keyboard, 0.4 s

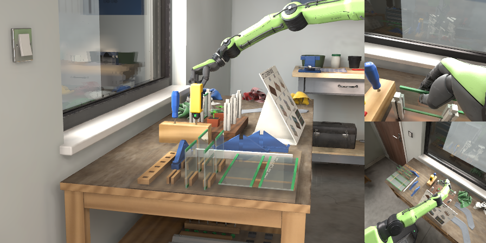R 62 266 2043, -20 90 -39, -92 -4 38, 0, tips 15 38 124, 24 52 126, 7 54 125, -10 38 61. Base. Camera 451, 0 19 98, 100 0 0

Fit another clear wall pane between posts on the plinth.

> f40
